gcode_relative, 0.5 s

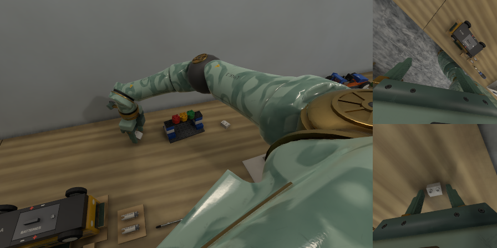R 558 -216 18, -1 1 -100, 56 -83 -1, 54. L 372 374 427, 0 0 -100, 0 -100 0, 110. Base. Head -45 50. Camera 110 -54 600, 45 -45 -77, -71 -71 0

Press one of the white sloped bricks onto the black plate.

T1 G91 G1 X-0.5 Y0.1 Z-0.3 A-0.2 B-0.2 C0.0 S0.0
